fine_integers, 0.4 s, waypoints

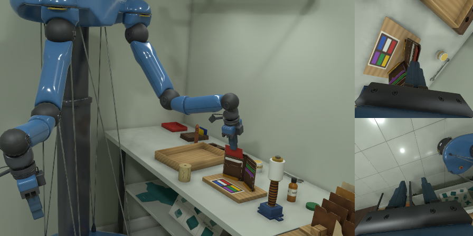R 461 -574 907, 8 23 -97, -88 47 4, 38. L 627 281 956, -1 34 -94, -2 94 34, 0. Base. Camera 1382 -1146 1464, -58 78 -24, 79 61 6
46072,-57394,90707,-15101,25291,2392,3829,62660,28114,95607,290,-30872,-5430,0,0,0,0

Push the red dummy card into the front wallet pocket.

46065,-57406,90699,-15101,25289,2392,3829,62705,28090,94836,291,-30872,-5446,0,-2,-14,-2
